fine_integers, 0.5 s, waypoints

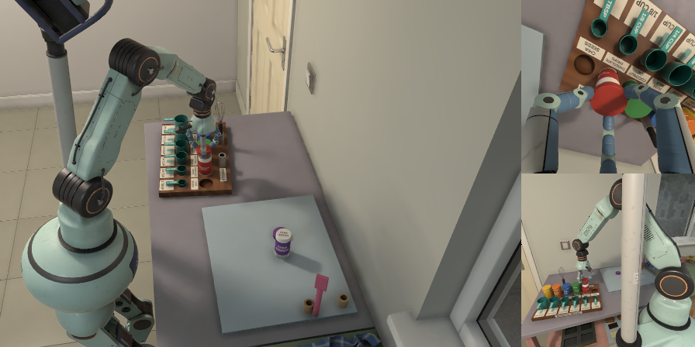R 350 336 136, 0 0 -100, 12 99 0, 46, tips 0 -30 145, 28 16 146, -26 16 146. Base. Camera 223 -1117 1344, 17 72 -67, 98 -19 4
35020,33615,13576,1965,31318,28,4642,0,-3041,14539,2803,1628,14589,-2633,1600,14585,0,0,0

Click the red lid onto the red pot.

35412,33539,11576,2044,31325,30,3172,0,-354,13303,-729,-497,12439,688,-374,12525,-20,42,-3
